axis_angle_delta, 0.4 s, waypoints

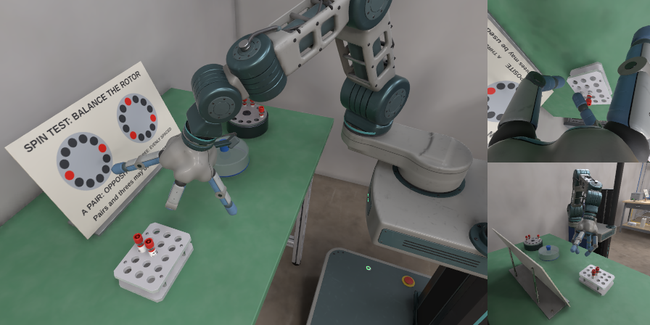R 552 326 128, 40 13 -91, -30 95 0, 28, tips 0 -23 158, 124 0 138, 0 23 157, -124 0 139. Camera 218 687 610, 33 -68 -65, -91 -40 -4

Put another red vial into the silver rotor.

position: 0.4 9.8 -1.2; rotation: 0.05 -0.04 1.00 4.9; gripper: 2.8; thumb: 0.0 0.0 0.0; index: 0.0 0.0 0.0; middle: 0.0 0.0 0.0; ring: 0.1 0.0 0.0
